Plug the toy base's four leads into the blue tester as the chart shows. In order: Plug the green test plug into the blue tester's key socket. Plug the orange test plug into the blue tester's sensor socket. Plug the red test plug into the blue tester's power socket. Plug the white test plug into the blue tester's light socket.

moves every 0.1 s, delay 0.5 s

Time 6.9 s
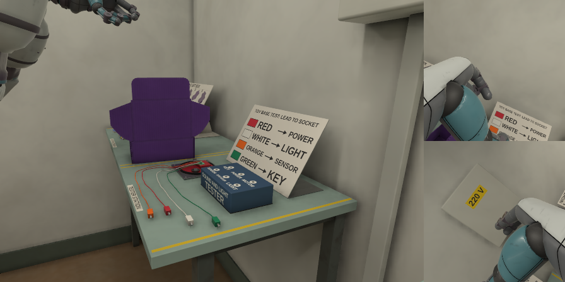C515 R493431383545508589589500455119t521487652i530630654m506630655e403535333 L442468461572562470447522418036t523483645i524407637m508446593e313525472

L533540459512505515500t500497498i500502499
L533540460512505514500t500501497i499497501m500500502
L532541461512506514500m500500501
L532543462512506514500t501501499
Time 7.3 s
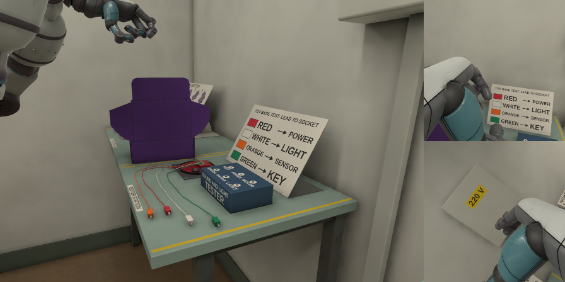C515 R493432383545508589589500455119t521487652i530630654m506630655e403535333 L457485443554582480436524427030t524477637i525409635m509446593e333520475

L531544462513505514500
L530545462513505515500e545499472
L530546463513505515500e543497471
L530548465513506515500e541497467
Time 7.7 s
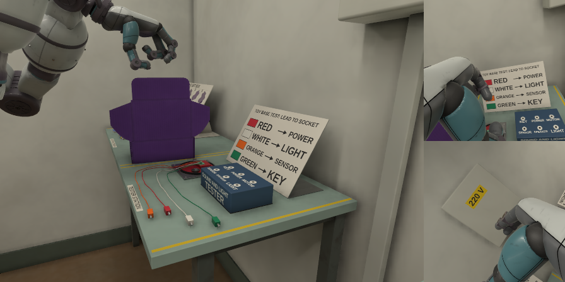C515 R493431383545508589589500455119t521487652i530630654m506630655e403535333 L470503426533594493426521437027t524474634i525409635m508446593e355521467

L529549465513506515500e539497464
L528551466514506515500e538496461
L527552467512505513500e533498459
L525552469509504510500e527501459
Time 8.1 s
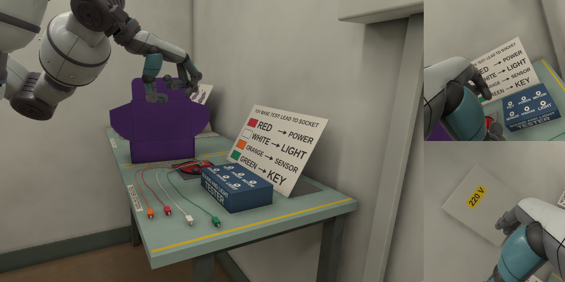C515 R493431383545508589589500455119t521487652i530630654m506630655e403535333 L483523410511599511417515447028t524475633i524408635m508446593e375521454

L520549474505503506500e517504465
L517543479e508507472
L512534485e503507479
L508529489e500507485
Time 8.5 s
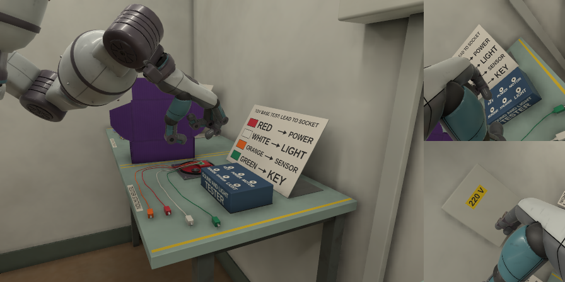C515 R493431383545508589589500455119t521487652i530630654m506630655e403535333 L495545396489594532410504456028t524475633i524408635m508446593e392519436

L506521493
L503514495
L501507498
hold
